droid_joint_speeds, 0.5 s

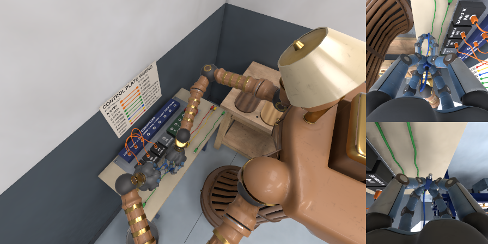R joints 13 83 -111 111 64 -45 -22, 493 234 74, 4 49 -87, -65 67 35, 13, tips 0 -16 176, 12 10 174, 1 17 175, -13 -8 174. L joints 86 78 -83 123 109 -85 -101, 502 331 268, -3 -51 -86, 74 57 -37, 9, tips 0 15 178, 14 0 178, 0 -14 178, -14 0 178. Torso joints 393. Base. Camera 230 510 1221, 28 -46 -84, -86 -50 -1

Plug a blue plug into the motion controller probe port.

[-0.02, -0.11, -0.06, -0.10, -0.09, 0.06, -0.04, 1.00, 0.000, 0.000, 0.000, 0.000, 0.000, 0.000, 0.000, 0.000, 0.000, 0.000, 0.000, 0.000, -0.07, 0.07, 0.13, 0.04, 0.08, -0.04, 0.08, 1.00, 0.002, 0.001, 0.000, -0.001, -0.001, 0.000, 0.000, 0.000, 0.000, 0.000, 0.000, 0.000, 0.000, 0.000, 0.000, 0.000]
